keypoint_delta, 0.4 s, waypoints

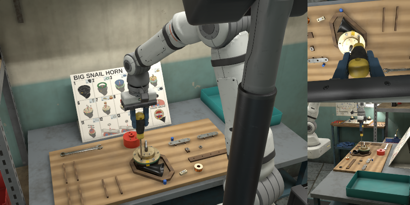R -56 607 922, 0 100 -1, -94 0 -35, 31. Base. Camera 1704, -1 50 87, 100 1 0

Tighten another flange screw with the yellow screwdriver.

R502501501481500455511501540
